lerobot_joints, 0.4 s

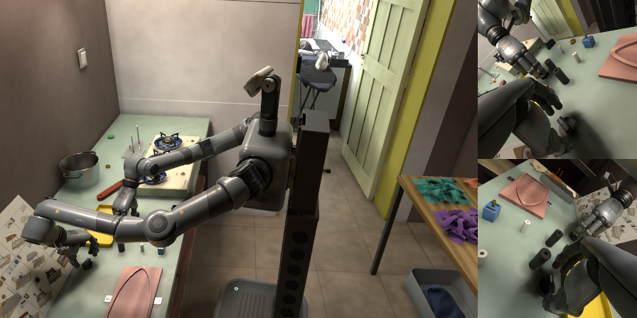R joints 55 14 -53 87 62 -66 -13, 538 165 860, 1 2 -100, 16 99 2, 47, tips 16 15 124, 26 78 125, 6 78 125, -13 40 66. L joints 53 50 -29 51 97 -106 -100, 595 370 862, -2 -1 -100, 32 95 -2, 47, tips 16 -15 123, 26 -79 125, 6 -79 124, -13 -40 66. Torso joints 603. Base. Camera -31 1130 1762, 13 -86 -50, -98 -18 4
{"right_j1.pos": 55.4, "right_j2.pos": 14.4, "right_j3.pos": -53.2, "right_j4.pos": 86.7, "right_j5.pos": 62.2, "right_j6.pos": -65.6, "right_j7.pos": -13.4, "right_grip.pos": 49, "right_thumb_x.pos": 16.4, "right_thumb_y.pos": 15.2, "right_thumb_z.pos": 123.6, "right_index_x.pos": 26.4, "right_index_y.pos": 78.4, "right_index_z.pos": 124.8, "right_middle_x.pos": 5.6, "right_middle_y.pos": 78.4, "right_middle_z.pos": 124.7, "right_ring_x.pos": -13.1, "right_ring_y.pos": 39.9, "right_ring_z.pos": 66.5, "left_j1.pos": 53.0, "left_j2.pos": 49.8, "left_j3.pos": -29.3, "left_j4.pos": 51.3, "left_j5.pos": 97.2, "left_j6.pos": -106.1, "left_j7.pos": -99.8, "left_grip.pos": 49, "left_thumb_x.pos": 16.3, "left_thumb_y.pos": -14.8, "left_thumb_z.pos": 123.2, "left_index_x.pos": 26.4, "left_index_y.pos": -78.7, "left_index_z.pos": 124.7, "left_middle_x.pos": 5.6, "left_middle_y.pos": -78.7, "left_middle_z.pos": 124.4, "left_ring_x.pos": -13.1, "left_ring_y.pos": -40.2, "left_ring_z.pos": 66.5, "t1.pos": 602.9, "forward.pos": 0.0, "left.pos": 0.0, "turn_left.pos": 0.0}

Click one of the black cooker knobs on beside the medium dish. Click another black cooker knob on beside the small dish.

{"right_j1.pos": 53.9, "right_j2.pos": 13.9, "right_j3.pos": -54.1, "right_j4.pos": 85.3, "right_j5.pos": 61.7, "right_j6.pos": -63.7, "right_j7.pos": -14.6, "right_grip.pos": 49, "right_thumb_x.pos": 16.4, "right_thumb_y.pos": 14.9, "right_thumb_z.pos": 123.6, "right_index_x.pos": 26.2, "right_index_y.pos": 79.0, "right_index_z.pos": 124.8, "right_middle_x.pos": 5.6, "right_middle_y.pos": 78.3, "right_middle_z.pos": 124.7, "right_ring_x.pos": -13.1, "right_ring_y.pos": 39.9, "right_ring_z.pos": 66.6, "left_j1.pos": 52.5, "left_j2.pos": 48.3, "left_j3.pos": -29.9, "left_j4.pos": 49.2, "left_j5.pos": 96.0, "left_j6.pos": -104.9, "left_j7.pos": -102.1, "left_grip.pos": 49, "left_thumb_x.pos": 16.4, "left_thumb_y.pos": -14.6, "left_thumb_z.pos": 123.2, "left_index_x.pos": 26.2, "left_index_y.pos": -78.3, "left_index_z.pos": 124.6, "left_middle_x.pos": 5.6, "left_middle_y.pos": -78.1, "left_middle_z.pos": 124.2, "left_ring_x.pos": -13.1, "left_ring_y.pos": -40.2, "left_ring_z.pos": 66.6, "t1.pos": 602.9, "forward.pos": 0.0, "left.pos": 0.0, "turn_left.pos": 0.0}
